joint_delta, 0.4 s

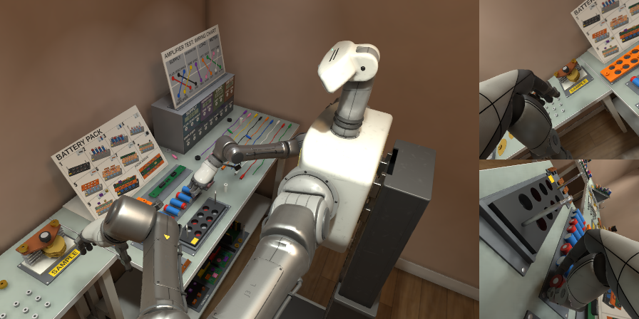R joints 18 36 -40 112 50 -55 -48, 563 -121 17, 40 4 -92, 3 100 5, 8, tips 16 34 134, 16 69 135, 7 47 77, -11 44 69. L joints -15 97 6 144 54 -58 64, 464 402 292, 0 0 -100, -100 0 0, 104, tips 9 10 133, 25 -112 135, 7 -113 135, -11 -113 131. Torso joints 798. Base. Camera -19 739 1013, 33 -71 -62, -89 -46 5

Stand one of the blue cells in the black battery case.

R506501513516508474515492t504538483i507462481m500500496r500501495 L500499498500498500500500 B500500500
